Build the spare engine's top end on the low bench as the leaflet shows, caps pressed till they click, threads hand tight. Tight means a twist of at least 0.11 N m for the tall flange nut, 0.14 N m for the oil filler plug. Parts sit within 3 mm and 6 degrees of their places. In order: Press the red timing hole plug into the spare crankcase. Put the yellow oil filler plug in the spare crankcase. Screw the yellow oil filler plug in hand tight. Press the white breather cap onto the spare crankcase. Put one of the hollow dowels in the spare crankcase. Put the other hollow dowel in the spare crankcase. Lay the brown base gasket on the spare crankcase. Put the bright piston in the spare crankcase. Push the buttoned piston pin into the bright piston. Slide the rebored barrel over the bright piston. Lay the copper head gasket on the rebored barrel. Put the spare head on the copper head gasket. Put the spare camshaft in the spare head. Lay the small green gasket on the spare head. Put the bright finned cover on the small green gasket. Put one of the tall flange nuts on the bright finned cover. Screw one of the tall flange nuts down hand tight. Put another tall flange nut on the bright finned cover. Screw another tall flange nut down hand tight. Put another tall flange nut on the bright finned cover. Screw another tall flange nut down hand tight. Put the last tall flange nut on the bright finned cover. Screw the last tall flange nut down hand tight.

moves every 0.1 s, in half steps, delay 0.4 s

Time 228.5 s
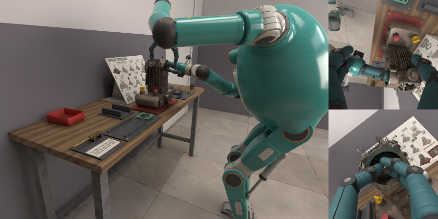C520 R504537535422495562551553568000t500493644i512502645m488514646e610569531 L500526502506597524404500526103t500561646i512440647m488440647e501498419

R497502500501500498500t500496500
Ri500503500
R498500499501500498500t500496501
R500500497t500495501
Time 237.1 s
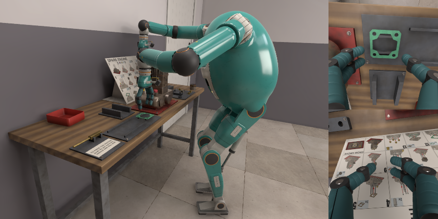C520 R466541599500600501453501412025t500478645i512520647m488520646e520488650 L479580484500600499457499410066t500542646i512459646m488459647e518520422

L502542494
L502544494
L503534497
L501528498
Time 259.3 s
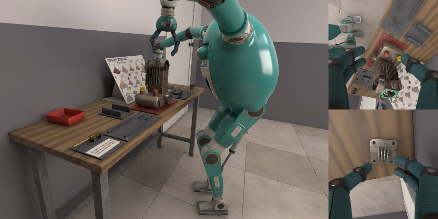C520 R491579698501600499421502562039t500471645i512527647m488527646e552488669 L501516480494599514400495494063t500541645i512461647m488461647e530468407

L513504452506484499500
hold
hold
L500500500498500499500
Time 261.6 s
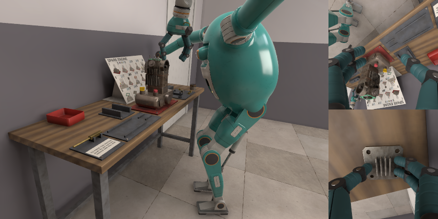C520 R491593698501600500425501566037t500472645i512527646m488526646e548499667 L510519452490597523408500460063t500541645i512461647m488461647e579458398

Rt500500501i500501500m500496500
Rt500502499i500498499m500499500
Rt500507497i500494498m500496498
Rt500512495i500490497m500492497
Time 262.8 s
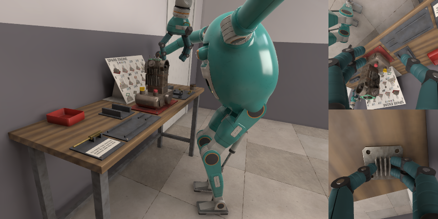C520 R491594698501600500425501566022t500480645i512520646m488519646e548499667 L510519452490597523408500460063t500541645i512461647m488461647e579458398

R498430391500460500500
R498434388498460499500
R498436388498460499500
R496434387498458499500
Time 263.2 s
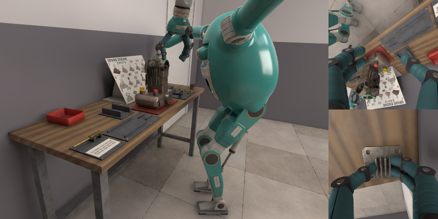C520 R491574687501600500416501555022t500480645i512520646m488520646e557482670 L510519452490597523408500460063t500541645i512461647m488461647e579458398

R499434386498458499500
R498434388498458499500
R498436388498458499500e481494495
R496436387498458499500e469500493
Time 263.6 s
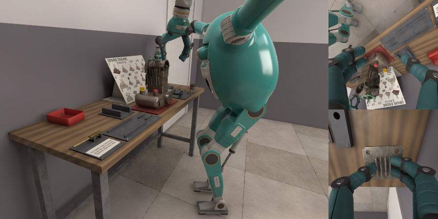C520 R491562666501600501405500531022t500480645i512520646m488520646e560475669 L510519452490597523408500460063t500541645i512461647m488461647e578458398

R498436388498458499500e459504490
R498438388498458499500e449510487
R498434388498458499500e435516481
R498434388500460500500e423514474
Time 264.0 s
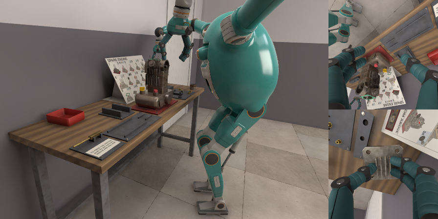C520 R491547642501600501400501500022t500480645i512520646m488520646e558473669 L510519452490597523408500460063t500541645i512461647m488461647e579458398

R498436388500460500500
R496436387498458499500
R496436387498458499500
R499442383500458500500
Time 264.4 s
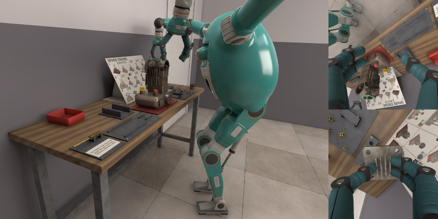C520 R490534618501600501405501469022t500480645i512520646m488520646e547475666 L510519452490597523408500460063t500541645i512461647m488461647e578458398

R500452379500458500500e413474417
R498468375498458499500e422468412
R496482374498458499500e432464406
R498496372500458500500e435476399
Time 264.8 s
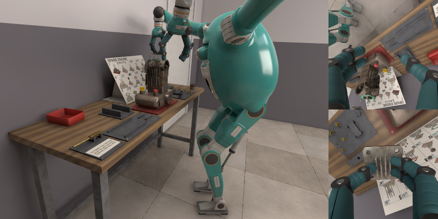C520 R490520594500600501419501442022t500480645i512520646m488520646e528476656 L509519452490597523408500460063t500541645i512461647m488461647e578458398

R497502377499460502500e442490397
R499520396499474502500
R499534425497488500500
R500526462 L499498502
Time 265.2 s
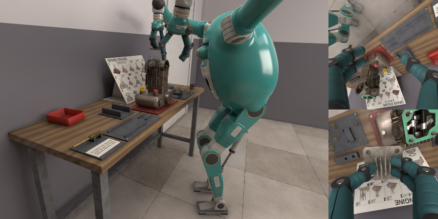C520 R489512564500600502444502417022t500480645i512520646m488520646e508469631 L509519452490597523408500460063t500541645i512461647m488461647e578458398

hold
R500500500
R500498500500500500500
hold
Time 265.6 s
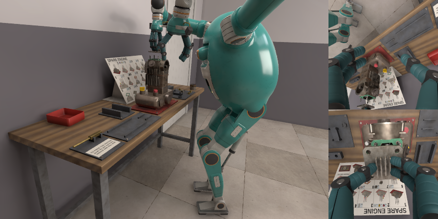C520 R489517544500600501459501409022t500480645i512520646m488520646e500472616 L509519452490597523408500460063t500541645i512461647m488461647e578458398

R500500500
R499504502498500499500
R500508503
R500510503498502499500
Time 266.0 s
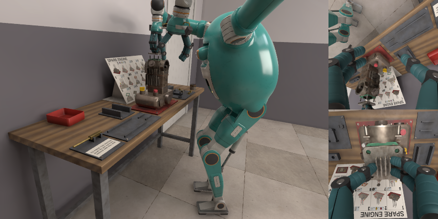C520 R489517544500600501459501409022t500480645i512520646m488520646e500472616 L509519452490597523408500460063t500541645i512461647m488461647e578458398

R500512500
R500512500
R500510500
R500510500
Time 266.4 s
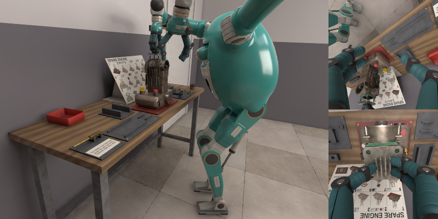C520 R489518544501600500459501409022t500480645i512520646m488520646e500473617 L509519452490597523408500460063t500541645i512461647m488461647e578458398

R500512500
R500512500
R500510500
R500510500
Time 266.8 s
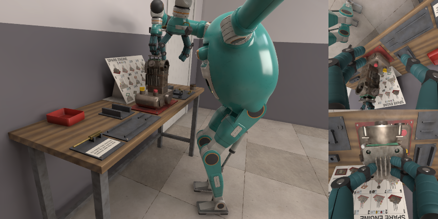C520 R489521544501600500458500409022t500480645i512520646m488520646e500474617 L509519452490597523408500460063t500541645i512461647m488461647e578458398

R500510500
hold
R500502500
hold
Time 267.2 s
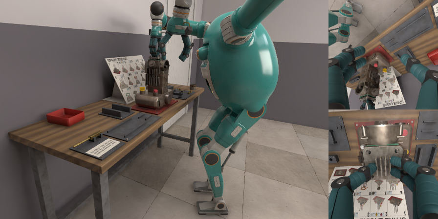C520 R489523544501600500458500409022t500480645i512520646m488520646e500476617 L509519452490597523408500460063t500541645i512461647m488461647e578458398

hold
Rt500506498i500495498m500496499
R500500500500498500500t500499500i500499500m500499500
Rt500498500i500502500m500502500
Rt500497500i500503500m500503500
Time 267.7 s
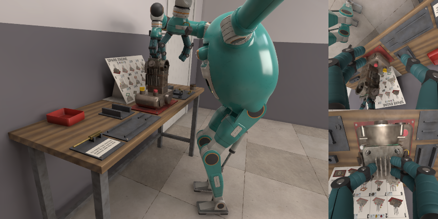C520 R489525544501600500458500409022t500480645i512520646m488520646e500476617 L509519452490597523408500460063t500541645i512461647m488461647e578458398

R502498501t500497500i500504500m500504500
R502490501t500495500i500505500m500505500
R502460501500502500500
R505434509500496500500
R527448543500468500500
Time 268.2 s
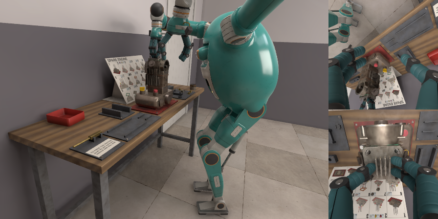C520 R489525544501600500459500409026t500478645i512521647m488521646e500476617 L509519452490597523408500460063t500541645i512461647m488461647e578458398

R551480580500436500500e537492579
R562504601500422500500
R564514606500418500500
R564532603500412500500
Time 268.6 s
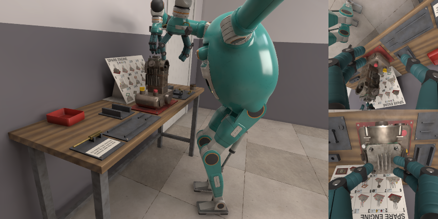C520 R490517545501600500460500408035t500473645i512526647m488526646e501472618 L509519452490597523408500460063t500541645i512461647m488461647e578458398

R559546596500406500500
R542574578500406500500
R525600559500408500500 L500500500
R511616540502410501500e543554540
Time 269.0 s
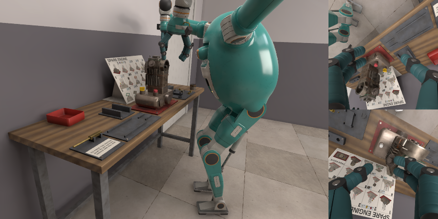C520 R502516564500600500511500401036t500473645i512526647m488526646e511473637 L509519452490597523408500460063t500541645i512461647m488461647e578458398

R503620531502414501500e533550526
R500620526500418500500
R501620524500418500500
R503620525500418503500
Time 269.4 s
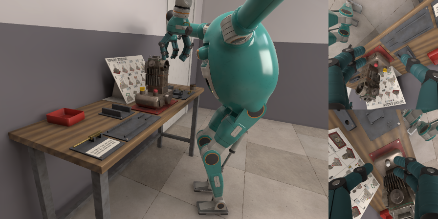C520 R511531581501600499571499430036t500473645i512526647m488526646e525483654 L509519452490597523408500460063t500541645i512461647m488461647e578458398

R501616524500422503500
R501600521499432502500
R500578516500446500500
R500544510502470501500
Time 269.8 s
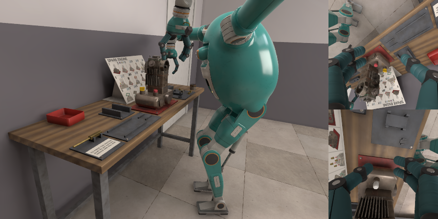C520 R512560588501600500600499492036t500473645i512526647m488526646e533497660 L509519452490597523408500460063t500541645i512461647m488461647e578458398

hold
R500500500499498502500
hold
hold
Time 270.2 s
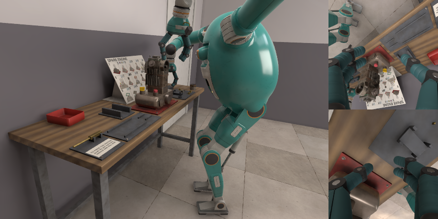C520 R512579592501600500593499537036t500473645i512526647m488526646e536504660 L509519452490597523408500460063t500541645i512461647m488461647e578458398

hold
hold
hold
hold
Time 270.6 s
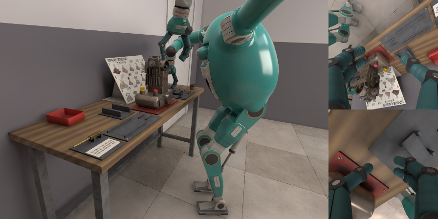C520 R512580592500600500592500539036t500473645i512526647m488526646e536504661 L509519452490597523408500460063t500541645i512461647m488461647e578458398

hold
Rt500497501i500503501m500503501
Rt500486504i500514503m500514504
Rt500471505i500531504m500526504
Rt500460500i500536500m500539500
Rt500468498i500534497m500535497
Rt500481496m500524496
Rt500489496
Rt500494498
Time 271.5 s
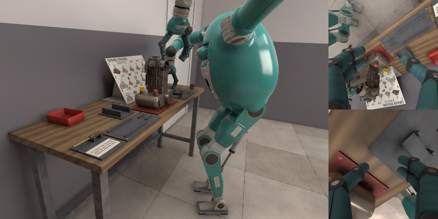C520 R512580592500600500592500539074t500454650i512546651m488544651e536504661 L509519452490597523408500460063t500541645i512461647m488461647e578458398

Rt500497499i500502499
hold
B499501496
B498502485
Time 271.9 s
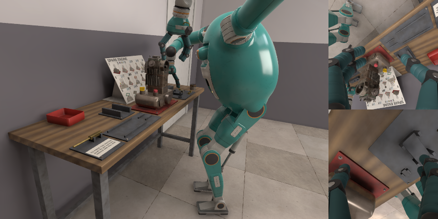C520 R512580592500600500592500539126t500427646i512573647m488573647e536504661 L509519452490597523408500460063t500541645i512461647m488461647e578458398

B495504469
B493507453
B491509441
B490510433
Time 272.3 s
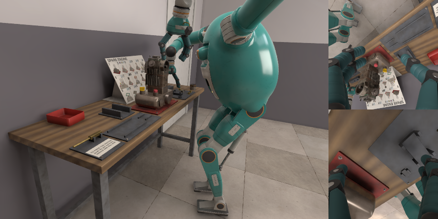C520 R512580592500600500592500538126t500425645i512574647m488574647e537504661 L509519452490597523408500461063t500541645i512461647m488461647e578458398

B490510431
B491510432
B491509438
B492507449
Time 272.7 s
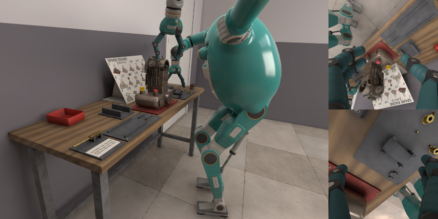C520 R523580599500600500596500526126t500425645i512574647m488574647e556504664 L502519461493597524404500473063t500541645i512461647m488461647e564458398

B494505463
R499500502 B497503478
hold
hold
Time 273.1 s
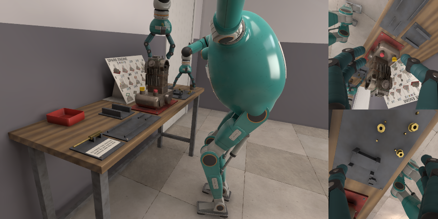C520 R544580608500600500600500505126t500425645i512574647m488574647e593504663 L493519477499597525400500494063t500541645i512461647m488461647e538458404

R500500500
hold
hold
hold
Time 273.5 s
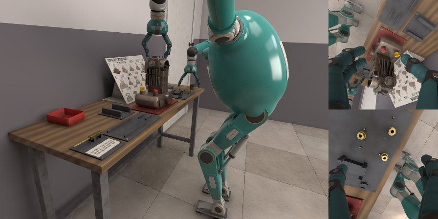C520 R549580609500600500600500499126t500425645i512574647m488574647e599504663 L491519482500597525400500500063t500541645i512461647m488461647e534458405

R505512504500504500500t500503500i500496500m500497500
R509522505501508498500t500512500i500488500m500488500
R507518503501508498500t500512500i500488500
Rt500510499i500489499m500490499
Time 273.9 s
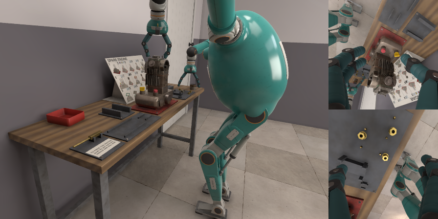C520 R549580609500600500600500499126t500425645i512574647m488574647e599504663 L492519482500597525400500500063t500541645i512461647m488461647e534458405

Rt500507499i500489499m500490499
Rt500506500i500488500m500489500
Rt500506500i500487500m500488500
Rt500506500i500487496m500488498
